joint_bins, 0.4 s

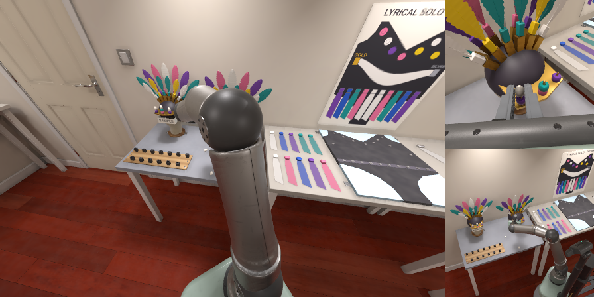R joints -3 17 -3 100 -69 57 105, 603 -170 250, 35 -79 -50, -92 -40 0, 14. Torso joints 330. Base. Head -27 40. Camera 8 111 611, 68 -35 -64, -45 -89 0

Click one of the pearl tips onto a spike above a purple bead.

128 130 127 132 125 126 134 0 128 128 128 128 128 128
